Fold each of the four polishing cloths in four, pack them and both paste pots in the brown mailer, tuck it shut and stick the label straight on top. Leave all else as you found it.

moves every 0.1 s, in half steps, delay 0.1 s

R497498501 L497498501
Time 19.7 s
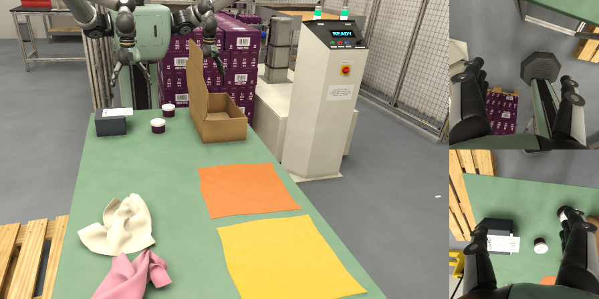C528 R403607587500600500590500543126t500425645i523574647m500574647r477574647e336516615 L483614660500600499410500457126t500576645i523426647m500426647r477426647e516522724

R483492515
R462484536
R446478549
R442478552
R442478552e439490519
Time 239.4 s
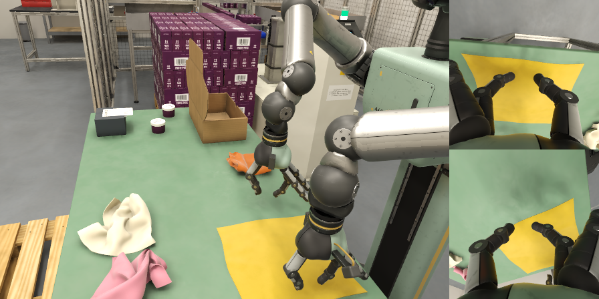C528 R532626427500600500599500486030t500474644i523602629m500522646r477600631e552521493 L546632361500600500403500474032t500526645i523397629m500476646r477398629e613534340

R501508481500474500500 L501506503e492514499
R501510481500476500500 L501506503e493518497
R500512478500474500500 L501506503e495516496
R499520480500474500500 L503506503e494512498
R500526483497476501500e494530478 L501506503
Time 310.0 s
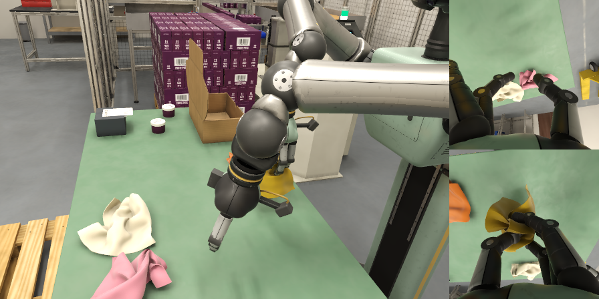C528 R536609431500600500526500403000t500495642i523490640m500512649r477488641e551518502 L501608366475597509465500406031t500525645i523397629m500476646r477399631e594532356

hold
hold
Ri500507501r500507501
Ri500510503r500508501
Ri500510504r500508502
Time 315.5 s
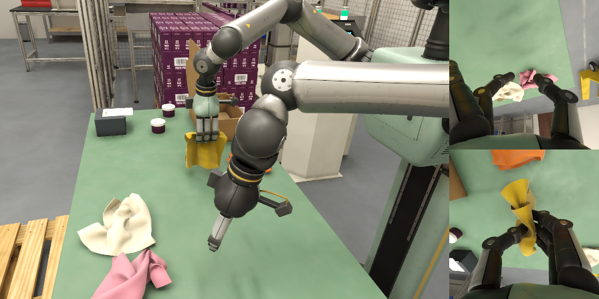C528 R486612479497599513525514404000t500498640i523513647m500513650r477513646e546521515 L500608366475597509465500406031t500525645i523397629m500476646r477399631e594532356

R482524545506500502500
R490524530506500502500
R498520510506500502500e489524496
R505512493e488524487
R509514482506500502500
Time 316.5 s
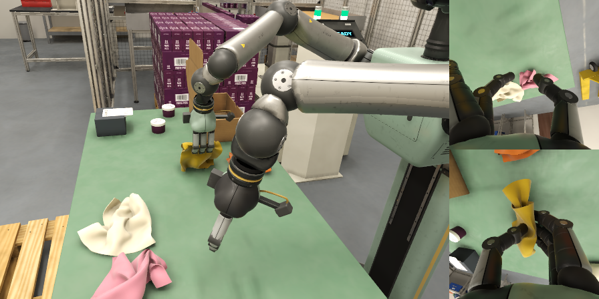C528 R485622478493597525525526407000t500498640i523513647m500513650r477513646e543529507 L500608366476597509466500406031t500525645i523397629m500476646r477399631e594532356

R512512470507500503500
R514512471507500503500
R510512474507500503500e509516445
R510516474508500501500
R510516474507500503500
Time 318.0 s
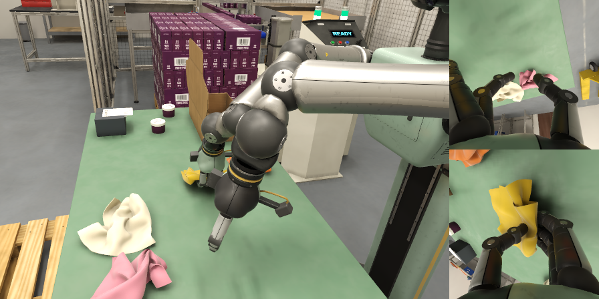C528 R491636455488589544523546414000t500498640i523513647m500513650r477513646e551551472 L500608366476597509465500406031t500525645i523397629m500476646r477399631e594531356

R509510493501500503500e509522482
hold
hold
R504498506
hold
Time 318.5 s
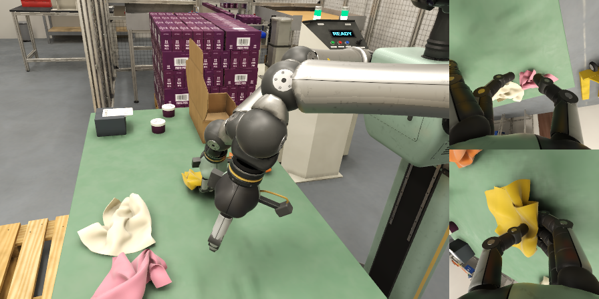C528 R491637453487589545522546414000t500499640i523513647m500514650r477513646e552553471 L500608366475597509465500406031t500525645i523397629m500476646r477399631e594532356

hold
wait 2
R504498500498500499500t500484506m500500496r500501500
R507498494496500499500t500477506i500504500m500504495r500504500
R508498486494500498500t500470506i500507500m500508494r500508500
R508498480493500497500t500475502i500510500m500513498r500510500
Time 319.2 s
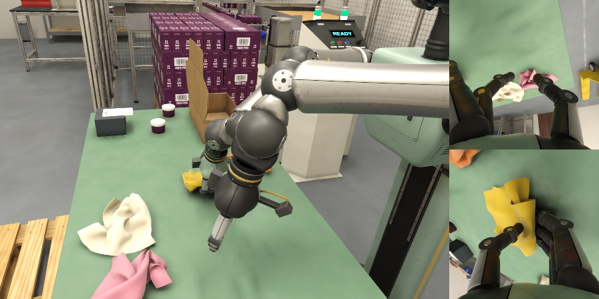C528 R492637451488590542523544413016t500481645i523516647m500516645r477516646e553553470 L500608366476597509465500406031t500525645i523397629m500476646r477399631e594532356

R509498478491500496500t500488500i500510500m500511501r500511500
R510496476491500496500t500497499m500507502
R511496478488500497500t500502499r500504500
R511498478488500497500i500502500e499492504
R507498481486500497500e499488504
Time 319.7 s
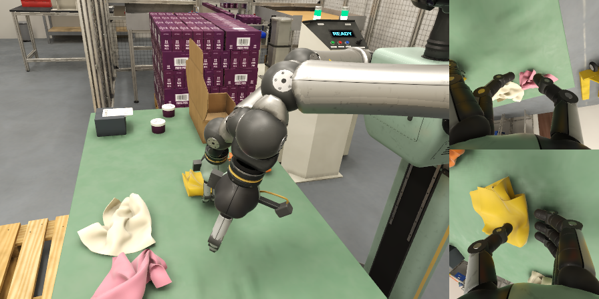C528 R493637444491594534524535410038t500471645i523526647m500526646r477526646e553553469 L500608366476597509466500406031t500525645i523397629m500476646r477399631e594532356

R511496478486500497500e498488506
R511494478486500497500e494490510
R510492480486500497500e493490512
R509492482486500497500
R510490480486502497500
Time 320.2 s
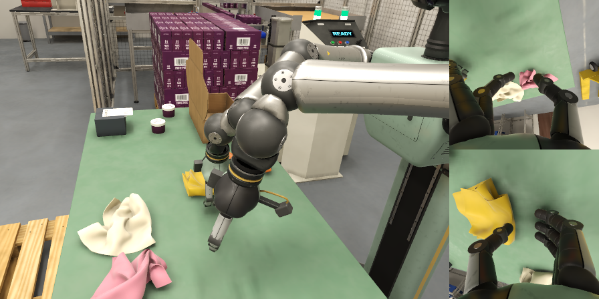C528 R495636437494597524525524406037t500471645i523526647m500526646r477526646e552549472 L500608366476597509465500406031t500525645i523397629m500476646r477399631e594532356

R507486481486502497500
R507482483488500497500
R506478485490500498500
R506478485490500498500
R504478489490500498500
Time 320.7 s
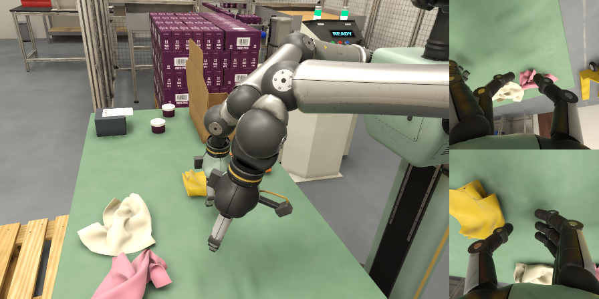C528 R497632431496599513525514404037t500471645i523526647m500526646r477526646e550546476 L500608366476597509465500406031t500525645i523397629m500476646r477399631e594532356

R504476491491500496500
R503474493491500496500
R505474493492500499500
R503478497494500500500
R503484499494500498500
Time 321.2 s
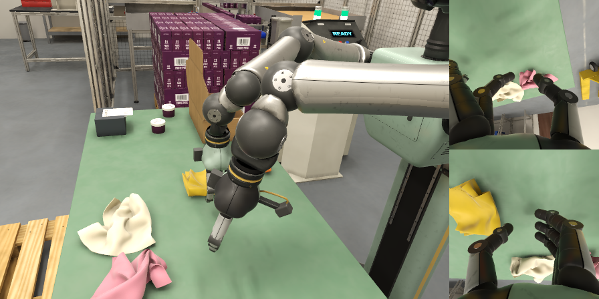C528 R497625428498600505526505403037t500471645i523526647m500526646r477526646e549542479 L500608366476597509465500406031t500525645i523397629m500476646r477399631e594532356

hold
hold
hold
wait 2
R504498506
hold
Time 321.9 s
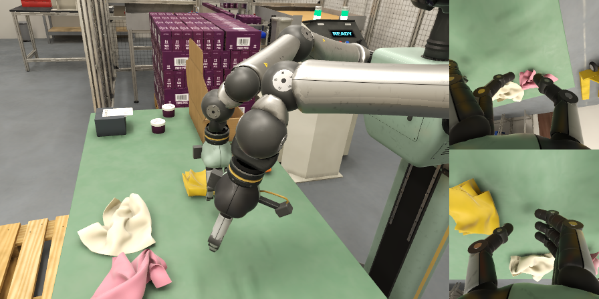C528 R497625427499600503526504403037t500471645i523526647m500526646r477526646e549541480 L500608366476597509465500406031t500525645i523397629m500476646r477399631e594532356

hold
hold
Rt500498501i500504501m500502501r500504501
Rt500487504i500517503m500514504r500519503
Rt500473505i500544501m500531504r500547500
Rt500462501i500566485m500540500r500560490
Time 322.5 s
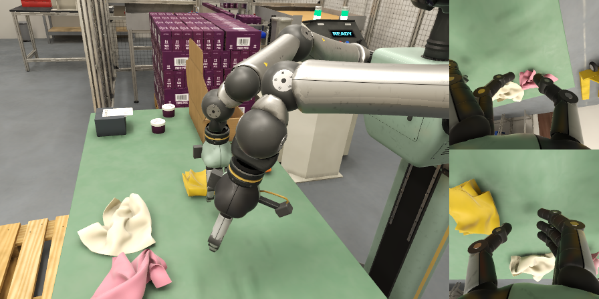C528 R497624427499600503526504403051t500466647i523536649m500534649r477537649e549541480 L500608366476597509465500406031t500525645i523397629m500476646r477399631e594532356

Rt500465497i500556481m500534496r500551484
Rr500528486
Rt500486496i500514489r500513491
Rt500492497i500506495r500510492
Rt500495499
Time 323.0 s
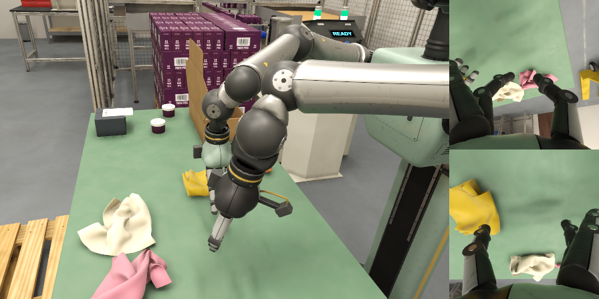C528 R497624427499600503526504403126t500428646i523600632m500573647r477596634e549541480 L500608366476597509465500406031t500525645i523397629m500476646r477399631e594532356

R504496506499496502500t500506499m500496500 L501498503t500499500m500501500r500498498
R508490507497492503500t500511500m500493500 L497500501501500503500t500496499i500502502m500506499r500499499
R511482511493486506500t500511500m500490500 L493502501t500499500i500501500m500501500r500498498
R513476516493478508500t500509499m500490500 L491504501500498504500t500497499m500503499r500498498
R515470517492474510500t500508500m500489500 L489506500501498507500t500501501m500498501r500497497
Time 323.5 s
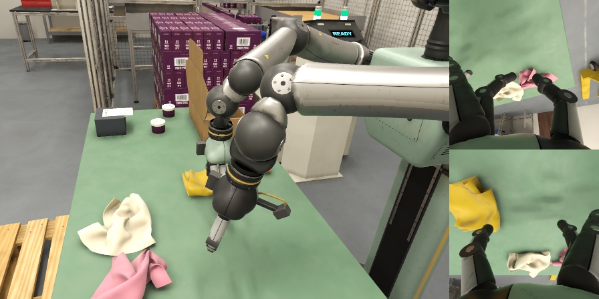C528 R498622429496600500534502406111t500436646i523603629m500564647r477602630e547538486 L499609366474596510466500406027t500523644i523399630m500479646r477400632e594532356

R516470515489474511500m500489500 L489506500501500507500i500496496
R516472515489472511500t500506500m500489500 L490506498502500505500i500496496r500496496
R515474517490472509500t500506499m500489500 L489506500502500505500i500496496
R513474516490474509500t500506499m500489500 L489508500502500505500i500496496
R515476517491474512500t500507500m500488500 L489508500501500507500i500496496
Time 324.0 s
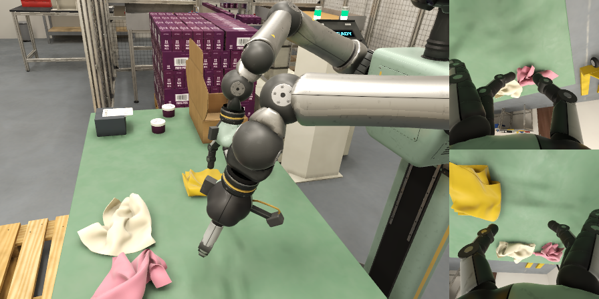C528 R502615433487598488559498419083t500446645i523603629m500546647r477602629e544528507 L495611365469594512466500406029t500524645i523402633m500477647r477400631e594536354

R516476515491474512500t500508500m500488500e501480550 L489506500501498507500i500496496
R517476516490472509500t500509500m500488500e503482551 L492508499502498505500
R515478517490472509500t500509500m500488500 L489508500502500505500
R514482519490474509500t500509500m500488500 L489508500501500507500
R514484519490474509500t500509500m500495500 L489508500501500507500i500496496
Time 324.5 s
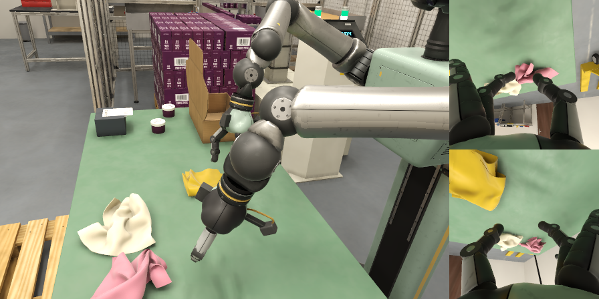C528 R505610436482596477576498435058t500455645i523603629m500531647r477602629e545524519 L492614365464592513467500406029t500524645i523402633m500477647r477400631e594538353

R515486517492474510500t500509500m500495500 L491508501501500507500
R515486517490474509500t500510500 L491510501502498505500
R514486519484476507500t500511500 L492510499502498505500
R513488520483476504500t500503499m500495499 L491508501500500506500i500494494
R513490520481476503500t500511497i500498502m500482494r500497503 L491508501500500504500
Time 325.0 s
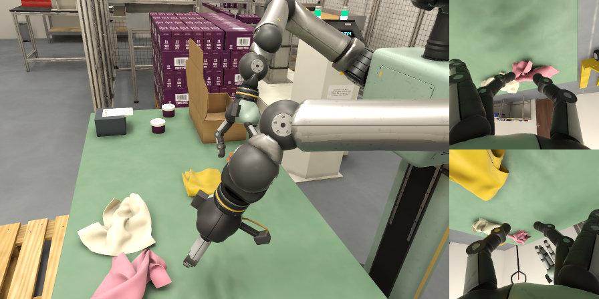C528 R510606440483590460591498457037t500469645i523603629m500524647r477602629e545525538 L488617364459590514467500405029t500524645i523402633m500477647r477400631e594542351

R514490519481476503500t500503500i500500499m500501500r500501500 L491510501502500505500i500496496
R512490518482476501500t500504500m500505501 L491510501i500496496e494506504
R513488516482476501500t500502501 L492510499500500504500
R514490519482476501500i500502498 L491508501500500504500i500496496
R514492519480476501500i500502498e509526549 L493512501501498503500
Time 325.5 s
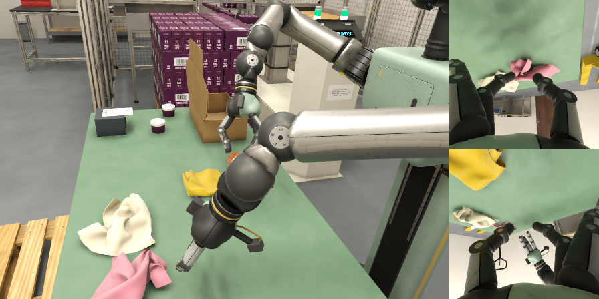C528 R513604444491583444597495477032t500474645i523599632m500523646r477601630e547530552 L485620364456588515467500405029t500524645i523402633m500477647r477400631e594543351

R514492519480476503500r500502498 L493512501500498504500
R514492519481476503500 L493512501500500504500
R514494519481476503500i500502498 L494512500503500503500i500496496
R514496519482476501500 L493512501503500503500
R514496519482476501500 L493512501500500504500
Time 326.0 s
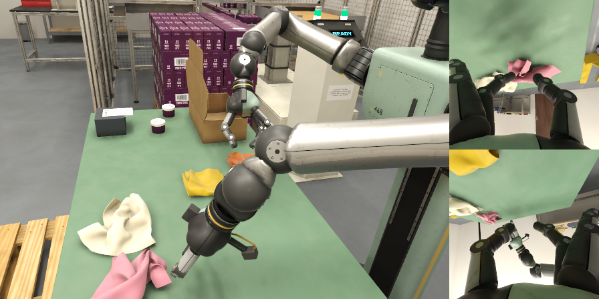C528 R517602449506570429600496504031t500475645i523597634m500524646r477601631e550539567 L482624364453587516468500405029t500524645i523402633m500477647r477400631e592547350

R515496517481476503500i500503498 L493510501500498504500
R515498517481478503500 L496510500500498504500i500496496
R513498516484480502500i500504497 L496510500
R510498513487484501500i500504496 L497510501501500503500
R508498507494490500500
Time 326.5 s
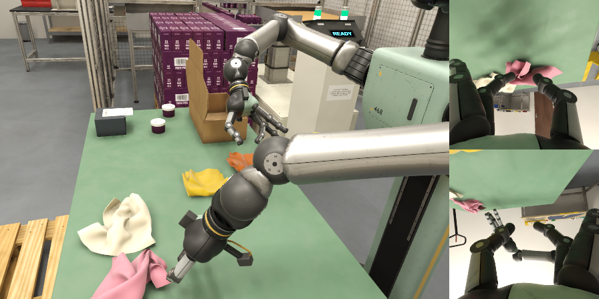C528 R520601452518559422597500522031t500475645i523600632m500524646r477601631e552544573 L480627364450585516469500405029t500524645i523402633m500477647r477400631e592549350

R506498502498494499500i500503497 Li500496496
Ri500502498
L503498499
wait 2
Ri500502498 Li500496496
R501500496i500505496
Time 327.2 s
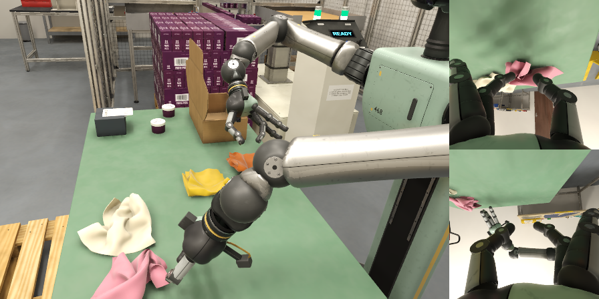C528 R521601453521558421597500526031t500475645i523598633m500524646r477601631e552545573 L480627364450585516469500405029t500524645i523403634m500477647r477400631e592550350

hold
hold
Li500496497
Ri500502498
L502498501
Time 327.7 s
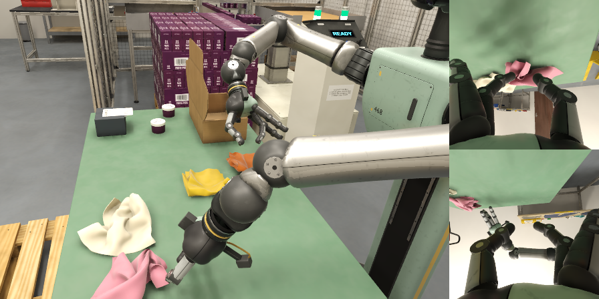C528 R521601452521558421597500526031t500475645i523601631m500524646r477601631e552545573 L480627364450585516469500405029t500524645i523403634m500477647r477400631e592550350

L499502502i500496496
Ri500503498 L497508503
L492514503i500496497
Ri500502498 L488520504i500498498
L488522504i500496496
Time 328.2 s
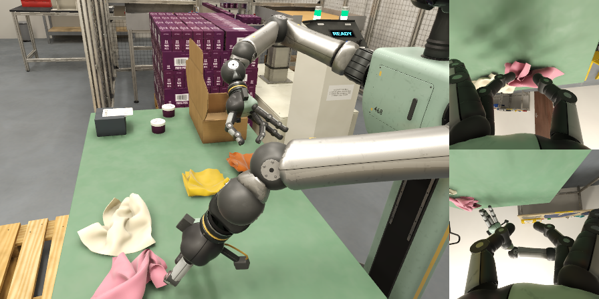C528 R521601452521558421597500526031t500475645i523602630m500524646r477601631e552545573 L479629364450585516469500405029t500524645i523401632m500477647r477400631e590551351

L488520504i500498498
L487520506
L488518504
L490516503
L493512501
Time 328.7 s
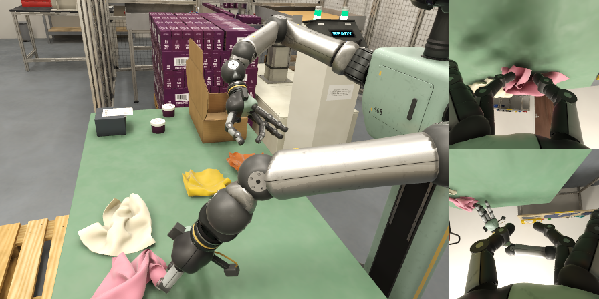C528 R521601452521558421597500526031t500475645i523603629m500524646r477601631e552545573 L474635365450585516469500405029t500524645i523397629m500477647r477400631e586555355

L497506501
hold
hold
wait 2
Lt500496500m500504500r500497498
Lt500494500m500506500
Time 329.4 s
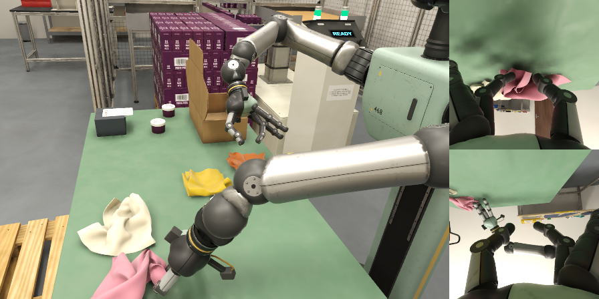C528 R521601453521558421597500526031t500475645i523603629m500524646r477601631e552545573 L473637366450585516469500405029t500524645i523397629m500477647r477400631e585557356

Lt500494500
Lt500494500m500506500
Lt500494500m500506500
Lt500494500m500506500
Lt500494500m500506500
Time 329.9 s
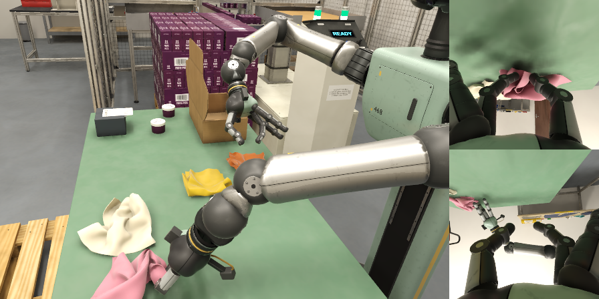C528 R521601452521558421597500526031t500475645i523603629m500524646r477601631e552545573 L473637366450585516469500405014t500517645i523397629m500485647r477398629e585557356

Lt500494500m500506500
Lt500494500m500506500
Lt500494499m500506499
Lt500494499m500506499
Lt500493499m500507499
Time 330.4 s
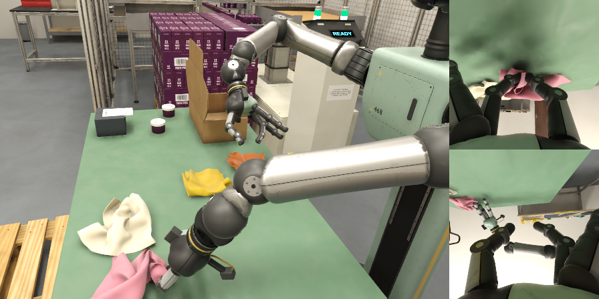C528 R521601452521558421597500526031t500475645i523603629m500524646r477601631e552545573 L473637366450585516469500405000t500509646i523397629m500492647r477397629e585557356

Lt500496499m500505499
Lt500489495i500503502m500517492r500502502
Lt500478488i500506505m500533480r500506505
Lt500471481i500506505m500543468
Li500506505r500506505
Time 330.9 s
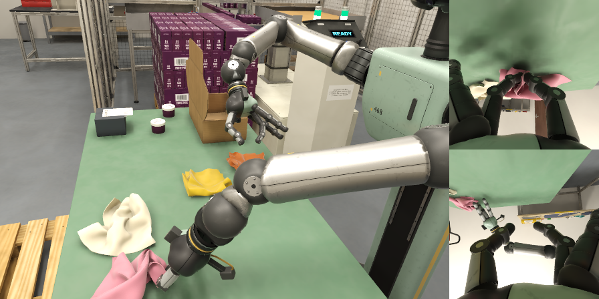C528 R521601453521558421597500526031t500475645i523603629m500524646r477601631e552545573 L473637366449585516469500405000t500507645i523402633m500495647r477402633e585557356

Li500506505m500541469r500506505
Lt500473483i500507505r500506505
Li500507504r500507505
Lt500476485i500507504
Li500507504m500543467
